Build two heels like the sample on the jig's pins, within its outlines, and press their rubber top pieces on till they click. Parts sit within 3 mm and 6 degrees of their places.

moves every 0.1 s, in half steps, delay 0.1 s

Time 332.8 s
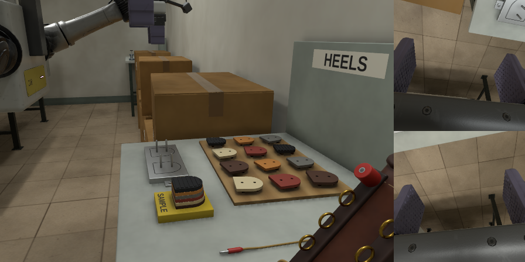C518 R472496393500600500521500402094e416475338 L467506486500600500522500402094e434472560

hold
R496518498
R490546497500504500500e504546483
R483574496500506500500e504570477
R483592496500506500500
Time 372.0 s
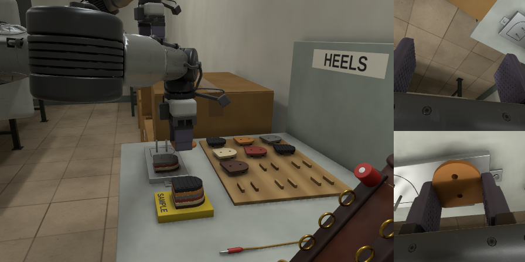C518 R486562414501600500525500403048e463507336 L462506498500600500551500414094e408472558

R469512500
hold
hold
hold
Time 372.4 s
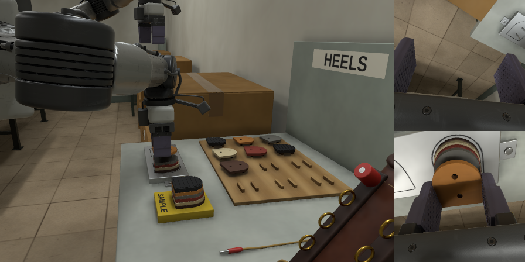C518 R477565414500600499520499402048e461508334 L462506498500600500551500414094e408472558

R500502500
hold
R502506500
R502508500
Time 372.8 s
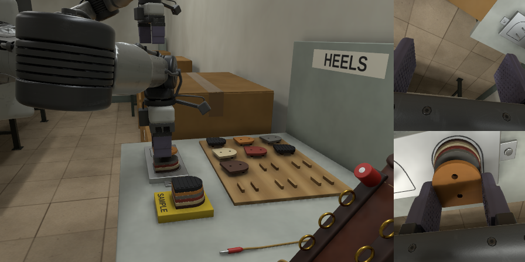C518 R477565414500600500521500402048e461508334 L462506498500600500551500414094e408472558

R500512500
R498512500
R498512500
R500510500
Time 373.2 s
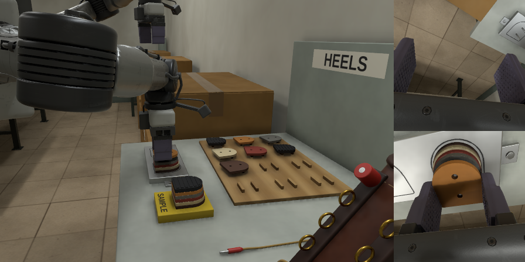C518 R477567414500600500521500402048e461508335 L462506498500600500551500414094e408472558

hold
R500502500
hold
hold
R500500500502500500511
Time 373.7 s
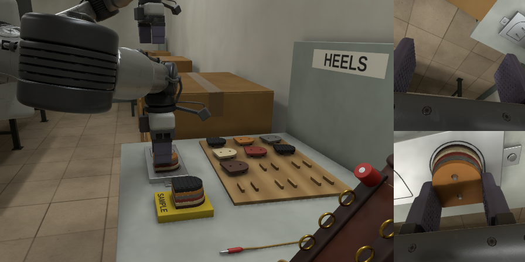C518 R477569414500600500521500402048e461509335 L462506498500600500551500414094e408472558

hold
hold
hold
R504496501
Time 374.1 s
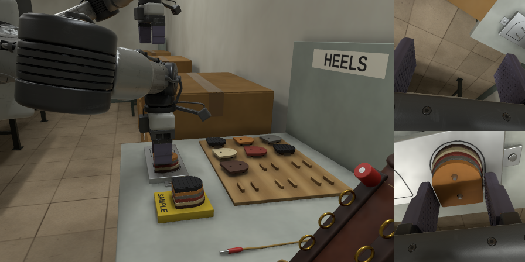C518 R477569414500600500521500402059e461509334 L462506498500600500551500414094e408472558

R517478506
R534458513500502500500
R560458525500506500500e530478531
R583470534498510500500e544474544
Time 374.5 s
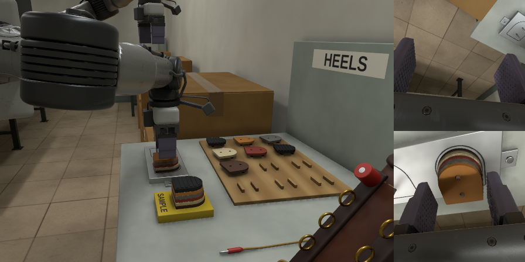C518 R481564415500600500520500402059e462508336 L462506498500600500551500414094e408472558

R594482540500510500500e548476553
R594492540500512500500e547484557
R594500538500512500500e545486559
R594504538500512498500e542488560
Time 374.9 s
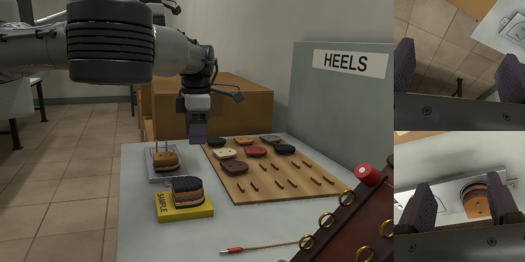C518 R499560423499600500512500401059e472503346 L462506498500600500551500414094e408472558

R596506541500512498500e543492568
R596508541500512498500e542496572
R596512539500512500500e538502571
R594514538500512500500e537504577
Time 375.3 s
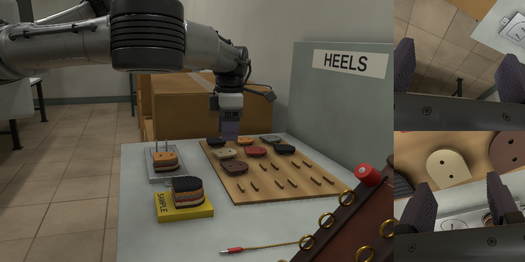C518 R520561431500600500503500400059e481501361 L462506498500600500551500414094e408472558

R594518538500512498500e534508581
R592518538500512498500
R583518534500512498500
R568516529498510498500
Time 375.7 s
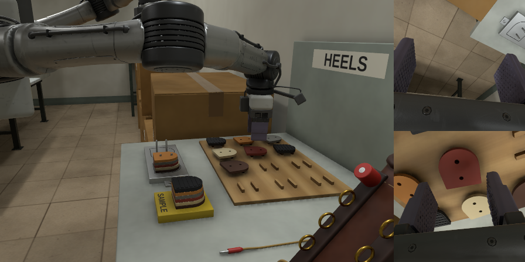C518 R540564439499600500495500400059e488502378 L462506498500600500551500414094e408472558

R537512516498506500500
R511506504500502500500
hold
hold
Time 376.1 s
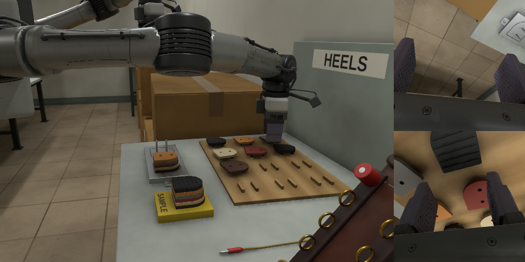C518 R549566444499600500490500401059e491505388 L462506498500600500551500414094e408472558

R515510497500494498500
R528520496500488500500
R532526494500486500500
R530526492500486500500
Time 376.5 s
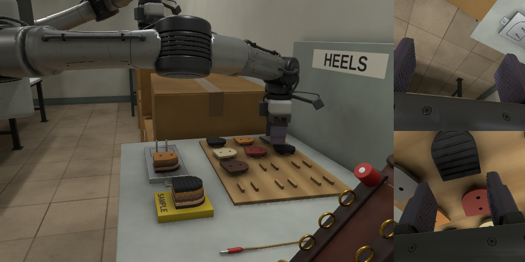C518 R552568443500600500494500400059e491507390 L462506498500600500551500414094e408472558

R520526494
R511524498
R504514501
hold
